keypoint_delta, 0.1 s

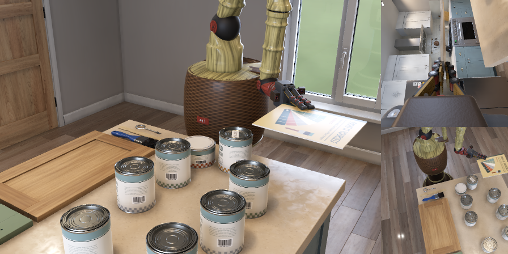R 369 487 1297, 27 0 -96, 0 100 0, 3. Camera 677, 0 39 92, 100 0 0

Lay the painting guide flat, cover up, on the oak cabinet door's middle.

R473501491500502499500493499
